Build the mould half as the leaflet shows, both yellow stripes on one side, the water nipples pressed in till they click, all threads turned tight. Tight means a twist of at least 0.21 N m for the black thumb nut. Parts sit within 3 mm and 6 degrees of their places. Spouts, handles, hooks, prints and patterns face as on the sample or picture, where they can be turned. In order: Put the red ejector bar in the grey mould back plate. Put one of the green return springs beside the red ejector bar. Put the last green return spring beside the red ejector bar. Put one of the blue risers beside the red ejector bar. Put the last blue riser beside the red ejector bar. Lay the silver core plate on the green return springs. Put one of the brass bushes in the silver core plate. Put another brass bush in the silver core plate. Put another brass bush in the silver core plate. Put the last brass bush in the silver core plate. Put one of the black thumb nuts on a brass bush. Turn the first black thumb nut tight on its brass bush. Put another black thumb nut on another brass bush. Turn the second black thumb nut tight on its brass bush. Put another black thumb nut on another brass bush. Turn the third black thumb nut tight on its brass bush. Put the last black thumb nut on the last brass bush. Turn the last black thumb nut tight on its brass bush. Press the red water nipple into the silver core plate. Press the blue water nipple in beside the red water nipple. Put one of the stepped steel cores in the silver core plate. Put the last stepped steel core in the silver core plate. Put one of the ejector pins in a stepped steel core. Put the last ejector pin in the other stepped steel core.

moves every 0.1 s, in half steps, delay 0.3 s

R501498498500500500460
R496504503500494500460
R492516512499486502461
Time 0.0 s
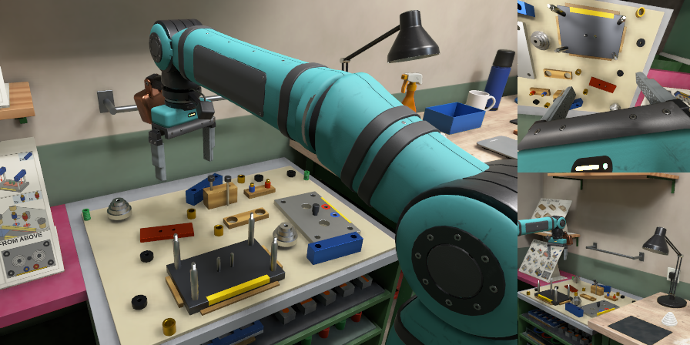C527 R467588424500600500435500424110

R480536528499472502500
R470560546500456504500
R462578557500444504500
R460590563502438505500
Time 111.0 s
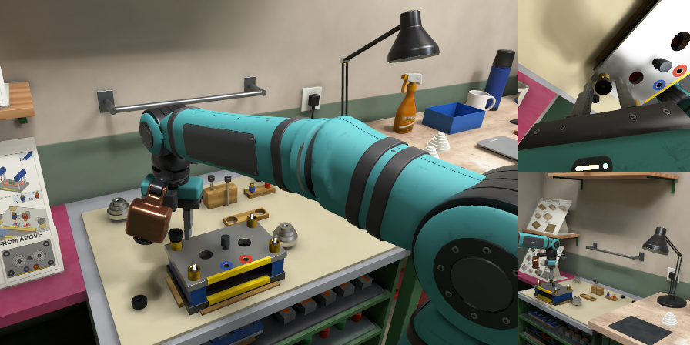C527 R461623415500600500599500511040

hold
hold
R503498499500500500500
hold
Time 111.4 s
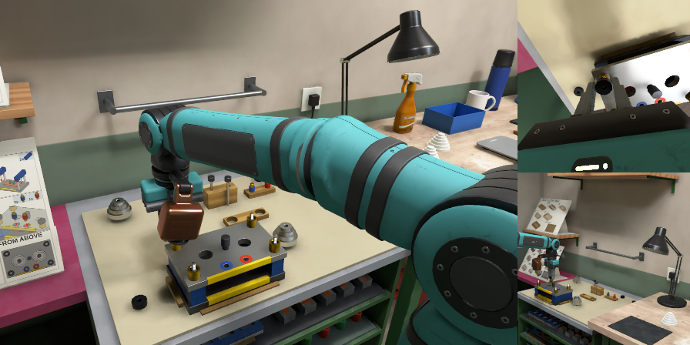C527 R461623415500600500589500545029

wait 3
R503498499500546500500
R503498499500592500500
R501498498500624500500
R501498498500630500500
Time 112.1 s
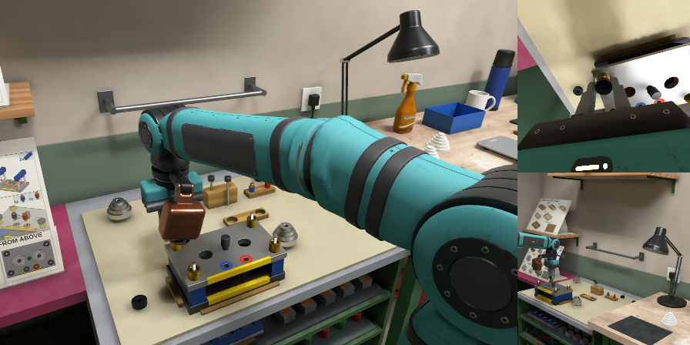C527 R461623415500600500592500540029

R501498498500632500500
R501498498500632500500
R501498498500632500500
R501498498500632500500
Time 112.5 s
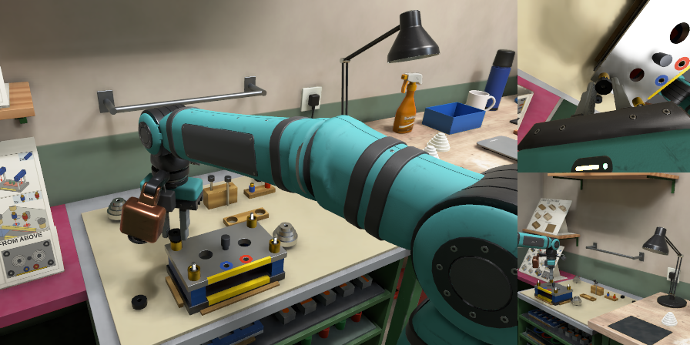C527 R461624415500600500593500462029

R501498498500632500500
R501498498500632500500
R501498498500632500500
R501498498500632500500
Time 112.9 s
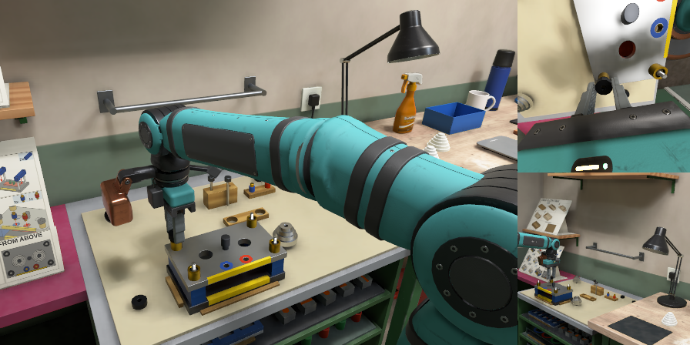C527 R461624415500600500535500406029

R500498500500632500500
R500498500500632500500
R500498500500630500500
R500498500500630500500
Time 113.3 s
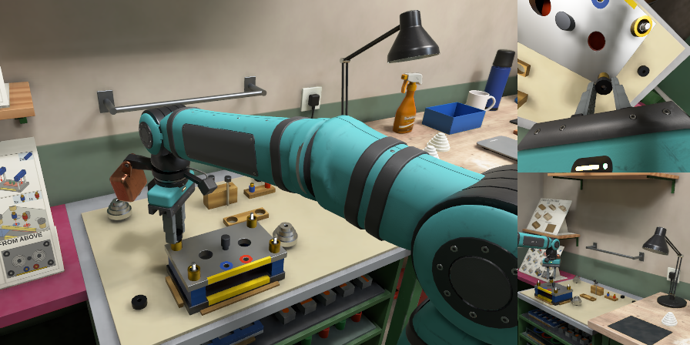C527 R461624415500600500454500411029

R500498500500632500500
R500498500500632500500
R500498500500632500500
R500498500500632500500
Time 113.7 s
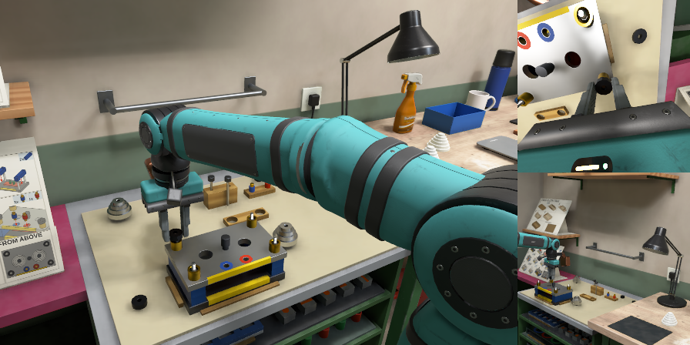C527 R461624415500600500404500473029

R500498500500632500500
R500498500500632500500
R502498501500632500500
R502498501500632500500
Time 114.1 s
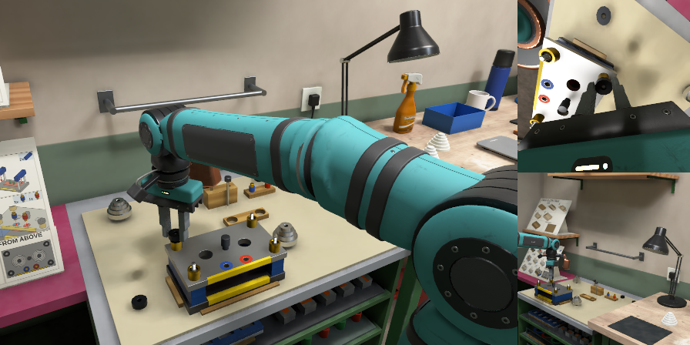C527 R461624415500600500415500553029

R502498501500630500500
R502498501500630500500
R502498501500632500500
R503498499500624500511
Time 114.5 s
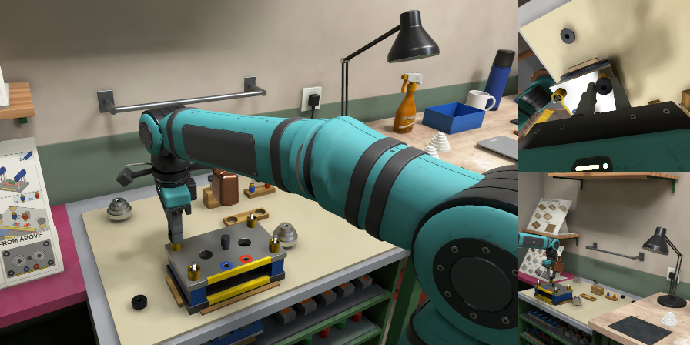C527 R461624415500600500481500598029

R503498499500586500500
R501498498500542500500
hold
R500498500500494500500
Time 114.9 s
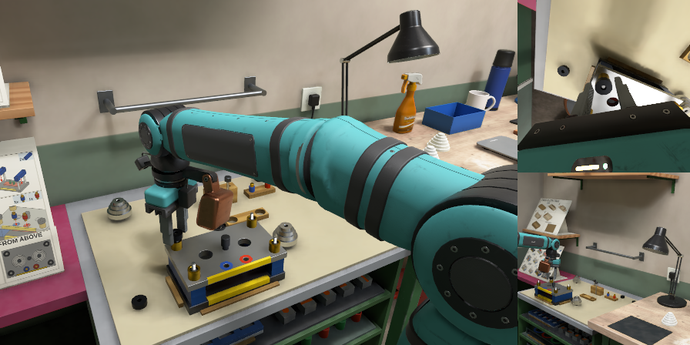C527 R462624415500600500553500585040

R501498498500454500500
R503498499500412500500
R501498498500382500500
R501498498500372500500
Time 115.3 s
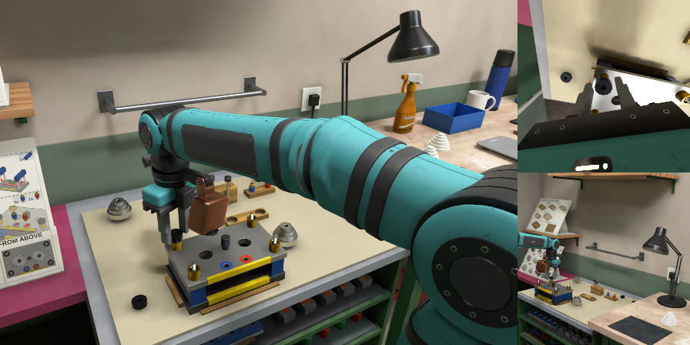C527 R461624416500600500550500586040

R501498498500370500500
R501498498500370500500
R501498498500370500500
R501498498500370500500
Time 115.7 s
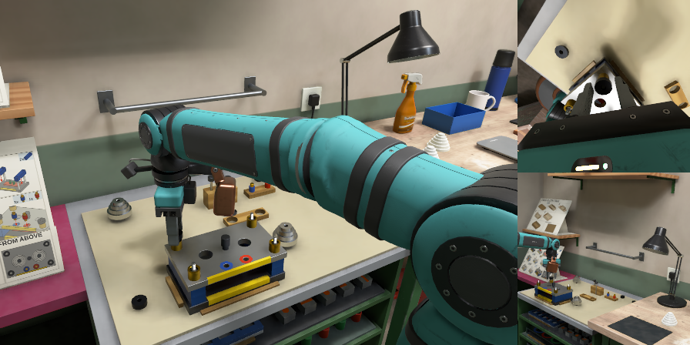C527 R461624415500600500476500597040

R501498498502370501500
R501498498502370501500
R501496498502370501500
R503498499500370500500
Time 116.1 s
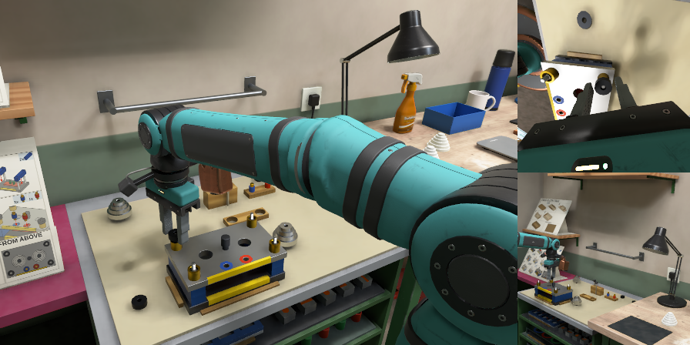C527 R461624415500600500413500549040

R503498499500370500500
R503498499500372500500
R501498498499372502500
R501498498499370502500
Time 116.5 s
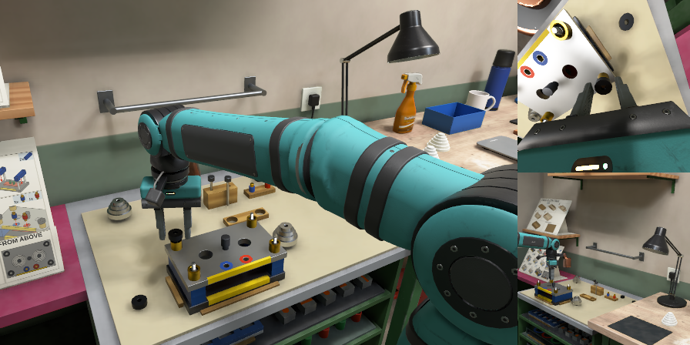C527 R461624415500600500405500470040

R501498498500370500500
R501498498500370500500
R501498498500370500500
R503498499500370500500
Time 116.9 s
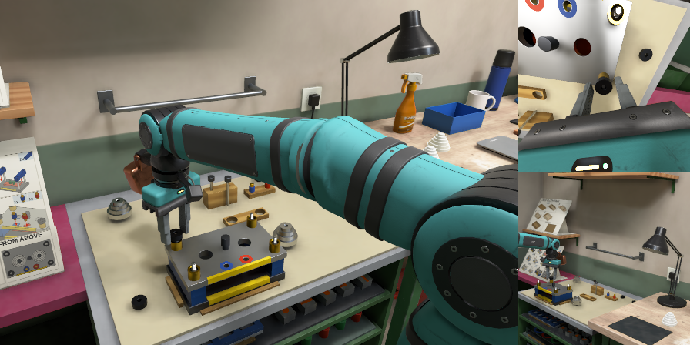C527 R461624415500600500456500410040

R503498499500372500500
R501498498500372500500
R500498500498370499500
R500498500498370499500
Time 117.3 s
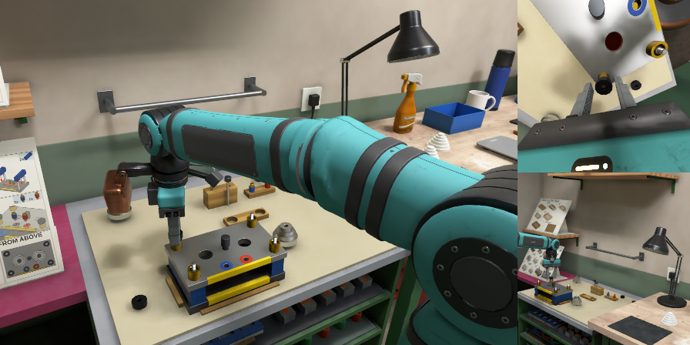C527 R461624415500600500535500406040

R500498500498370499500
R501498498500370500500
R501496498500370500500
R503496499500376500500
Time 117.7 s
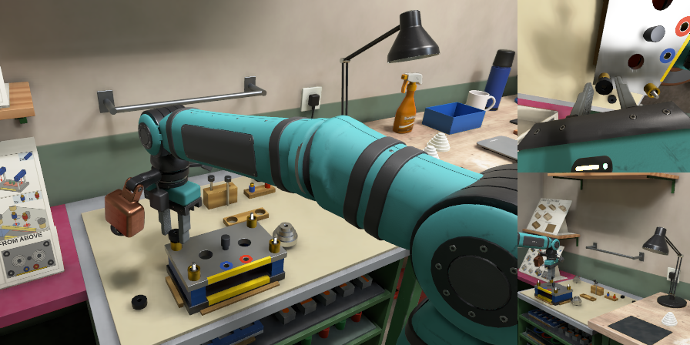C527 R461624416500600500592500462040

R503498499500408500500
R501498498500444500460
R501498498500474500500
hold
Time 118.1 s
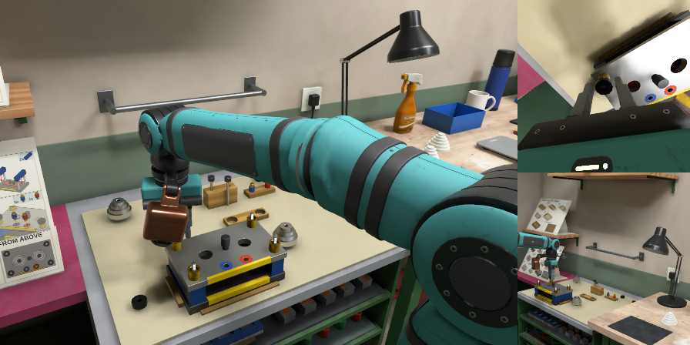C527 R461624416500600500594500535040

hold
R501498498500500500500
hold
hold
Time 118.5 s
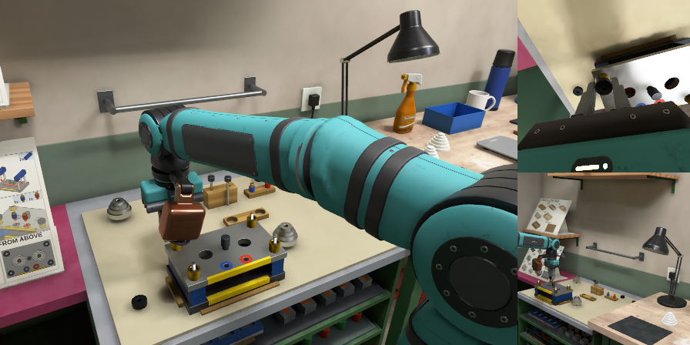C527 R461624415500600500589500546029

R501498498500546500500
R501498498500592500500
R501498498500624500500
R501498498500630500500
R501498498500630500500
R501498498500632500500
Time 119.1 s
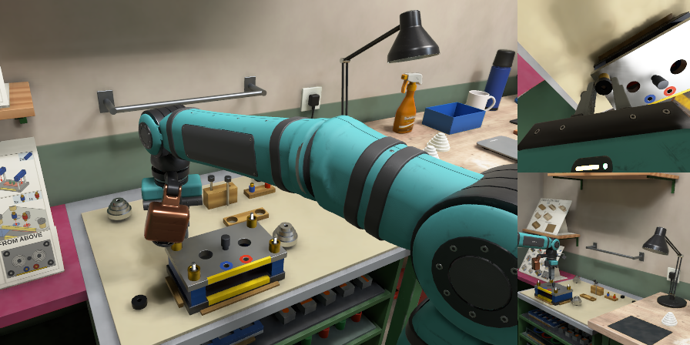C527 R461624415500600500600500503029

R501498498500632500500
R501498498500632500500
R501498498500632500500
R501498498500632500500
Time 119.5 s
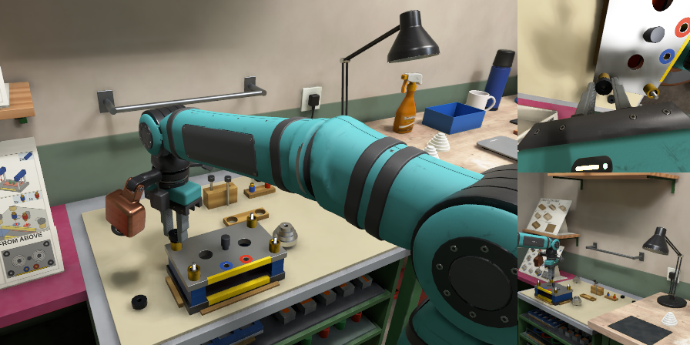C527 R461624415500600500570500428029

R500498500500632500500
R500498500500630500500
R500498500500630500500
R500498500500632500500
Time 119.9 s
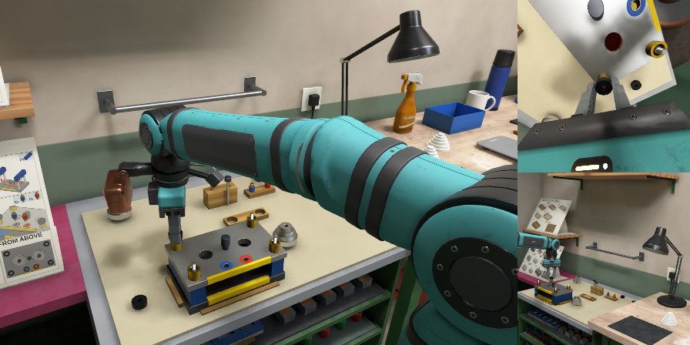C527 R462624415500600500494500400029

R500498500500632500500
R500498500500632500500
R500498500500632500500
R500498500500632500500
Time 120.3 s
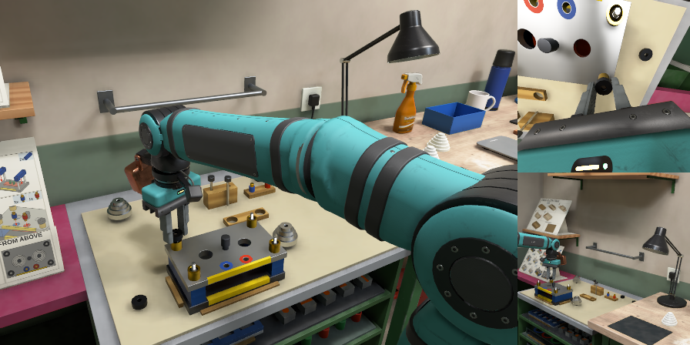C527 R461624415500600500423500437029

R500498500500632500500
R500498500500632500500
R502498501500632500500
R502498501500632500500
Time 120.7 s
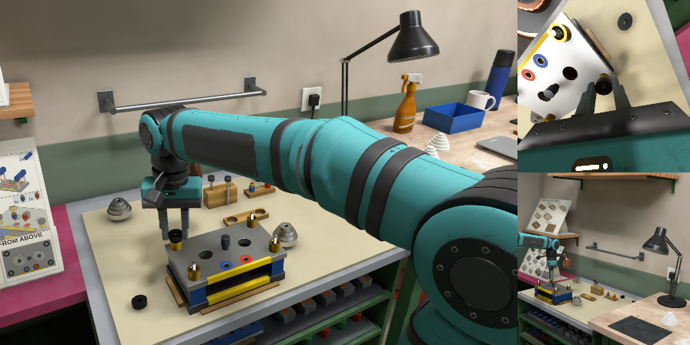C527 R461624415500600500401500514029

R502498501500632500500
R502498501500632500500
R502498501500630500500
R502498501500630500500
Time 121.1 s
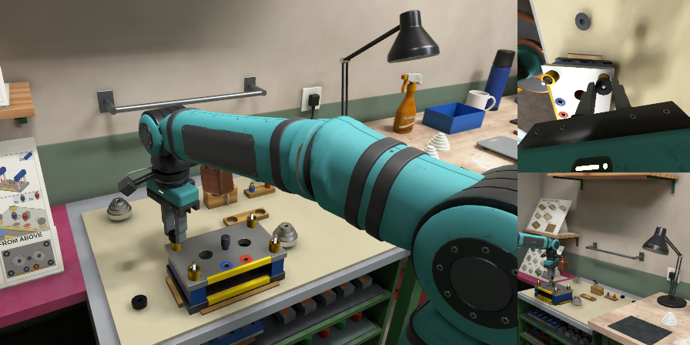C527 R461624415500600500444500583029

R503498499500632500500
R503498499500624500511
R503498499500586500500
R501498498500542500500
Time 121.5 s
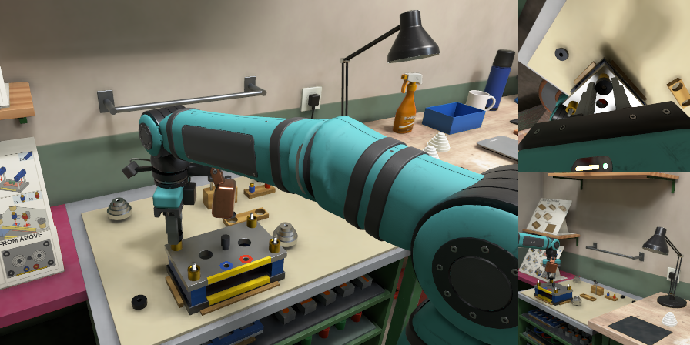C527 R461624415500600500522500598029

hold
R501498498500494500500
R503498499500454500500
R503498499500410500500
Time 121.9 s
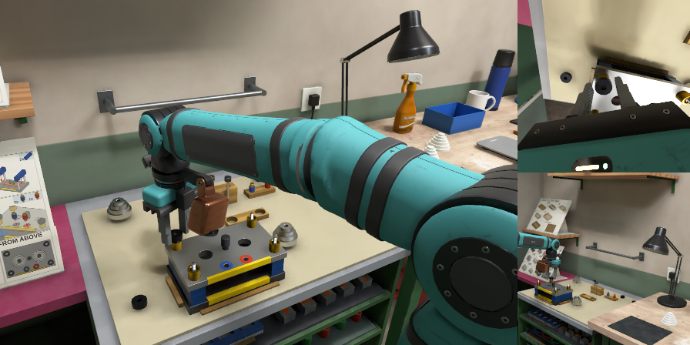C527 R461624415500600500557500582040

R501498498500382500500
R501498498500372500500
R501498498500370500500
R501498498500370500500
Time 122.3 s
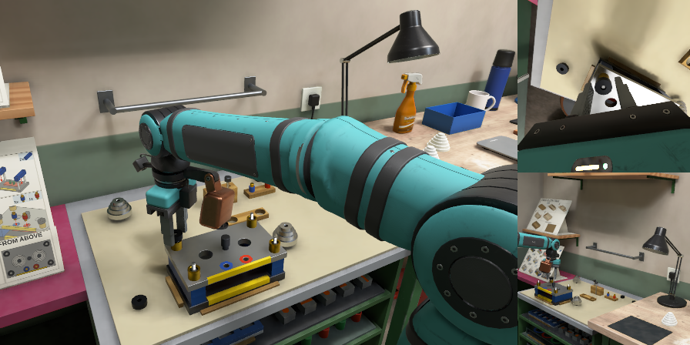C527 R461624415500600500516500599040

R501498498500370500500
R501498498502370501500
R501498498502370501500
R501498498502370501500
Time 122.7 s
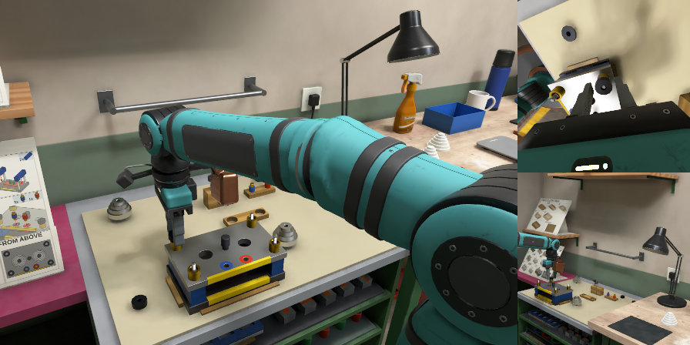C527 R461624415500600500439500580040

R501498498500372500500
R503498499500372500500
R503498499500370500500
R503498499500370500500
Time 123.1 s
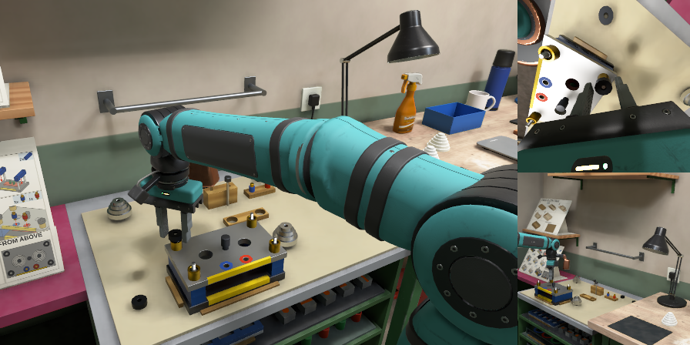C527 R461624415500600500401500510040

R501498498500370500500
R500498500499370502500
R501498498499370502500
R501498498499372502500
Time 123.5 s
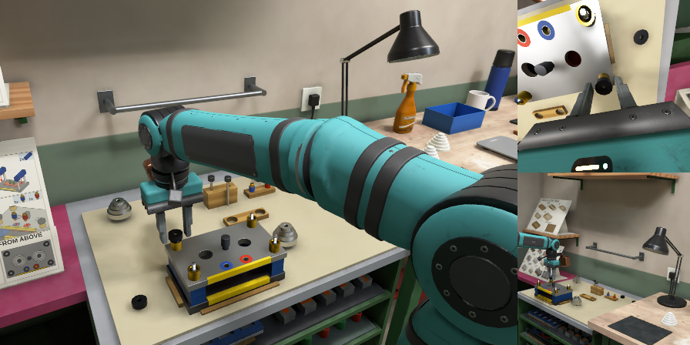C527 R461624415501600500424500435040

R501496498500372500500
R501496498500370500500
R503498499500370500500
R503498499500370500500
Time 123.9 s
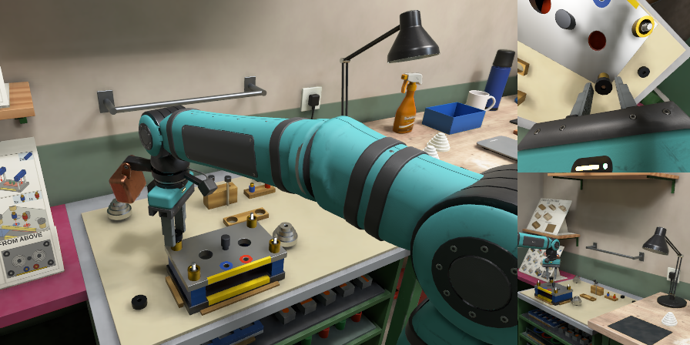C527 R461624415500600500495500400040

R503498499500370500500
R500498500500370500500
R500498500498370499500
R501498498498372499500
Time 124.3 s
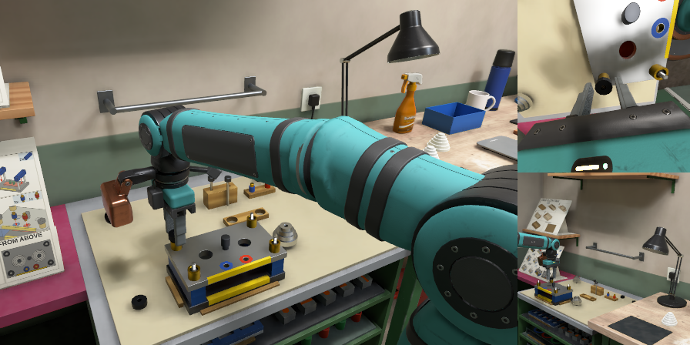C527 R461624415500600500570500428040

R501498498498372499500
R501498498500376500500
R501498498500406500500
R501498498500442500460
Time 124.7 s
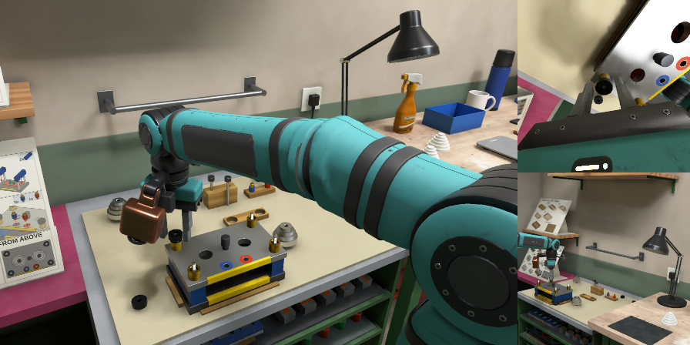C527 R461624415500600500600500501040

R501498498500474500500
hold
hold
R501498498500500500500
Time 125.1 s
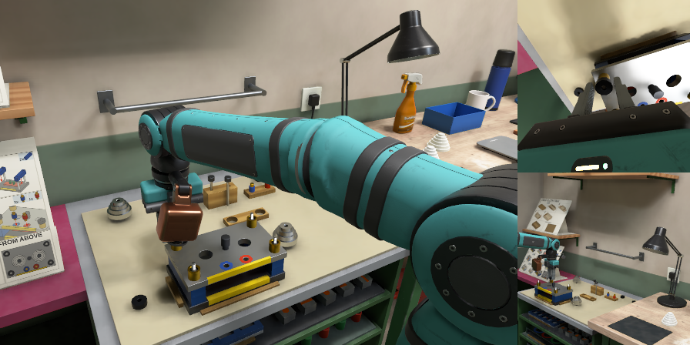C527 R461624415500600500589500545029

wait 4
R501498498500546500500
R501498498500592500500
R501498498500624500500
R501498498500630500500
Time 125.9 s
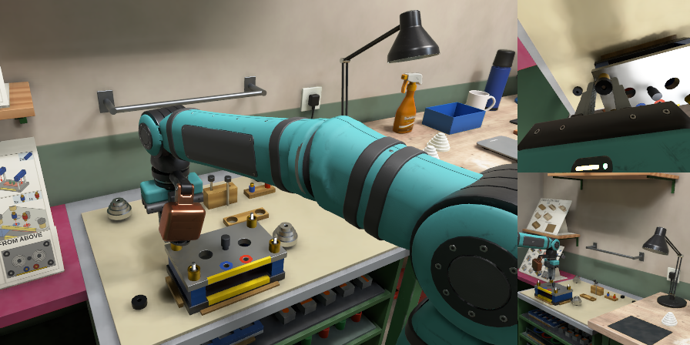C527 R461624415500600500592500540029

R501498498500632500500
R501498498500632500500
R501498498500632500500
R501498498500630500500
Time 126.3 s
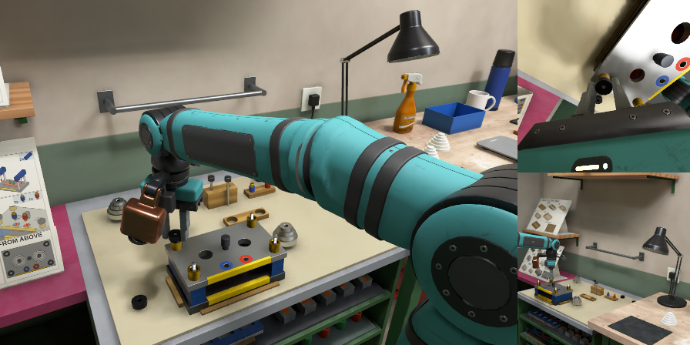C527 R461624415500600500593500462029

R501498498500630500500
R500498500500632500500
R500498500500632500500
R500498500500632500500
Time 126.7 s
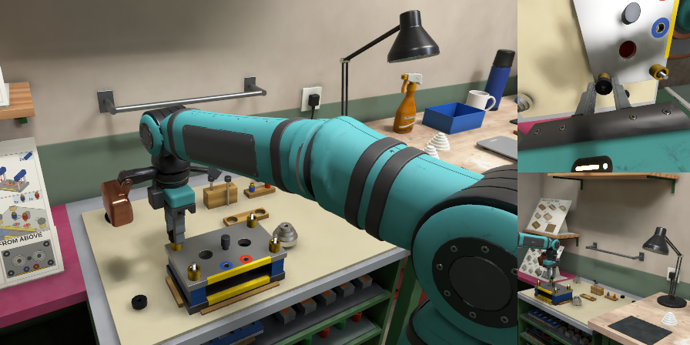C527 R461624415500600500535500407029

R500498500500632500500
R500498500500632500500
R500498500500632500500
R500498500500632500500
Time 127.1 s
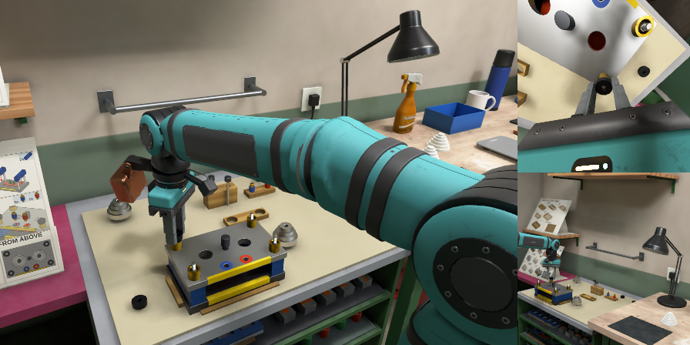C527 R461624415500600500455500411029

R500498500500632500500
R500498500500632500500
R500498500500630500500
R500498500500630500500
